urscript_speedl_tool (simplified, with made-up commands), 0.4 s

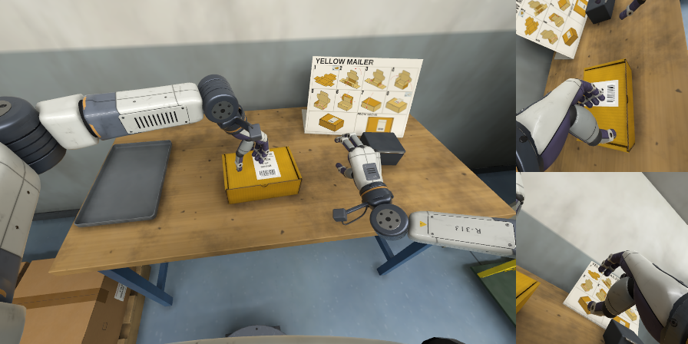R 234 410 431, -14 47 87, -8 -88 46, 60, tips 15 9 124, 24 84 125, 6 84 125, -10 40 66, -22 39 60. L -22 426 409, -16 98 -13, -75 -20 -63, 59, tips 15 -10 124, 21 -84 125, 4 -83 125, -12 -85 122, -27 -86 109. Base. Head -2 49. Camera 579, 0 75 66, 100 0 0

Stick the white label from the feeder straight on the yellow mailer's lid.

right: speedl(in_tool([0.000, 0.000, 0.000, 0.00, 0.00, 0.00]), a=5)
right: rq_move(96)
right: set_thumb([0.000, 0.000, 0.000])
right: set_index([0.000, 0.000, 0.000])
right: set_middle([0.000, 0.000, 0.000])
right: set_ring([0.000, 0.000, 0.000])
right: set_little([0.000, 0.000, 0.000])
left: speedl(in_tool([-0.096, 0.199, -0.003, 0.00, 0.00, 0.00]), a=5)
left: rq_move(96)
left: set_thumb([0.000, 0.000, 0.000])
left: set_index([0.000, 0.000, 0.000])
left: set_middle([0.000, 0.000, 0.000])
left: set_ring([0.000, 0.000, 0.000])
left: set_little([0.000, 0.000, 0.000])
set_base([0.000, 0.000, 0.000])
set_head([0.00, 0.00])
